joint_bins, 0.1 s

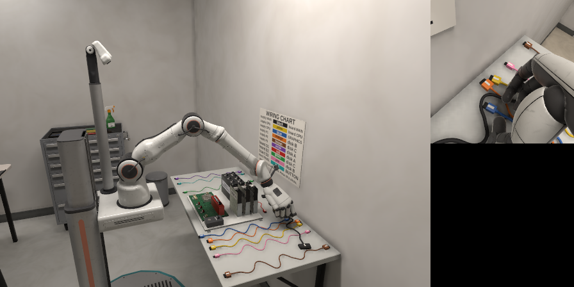R joints 12 50 81 142 -33 -64, 796 -205 37, 25 18 -95, 26 -96 -12, 15, tips 24 41 154, 25 92 156, 9 61 103, -14 57 90, -31 56 82. Torso joints 535. Base. Camera 25 -1247 814, 33 90 -29, 94 -35 -1

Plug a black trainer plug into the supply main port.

128 128 128 128 128 128 28 128 128 128 128 128 128 128 128 128 129 126 129 128 128 128 128 128 128 128
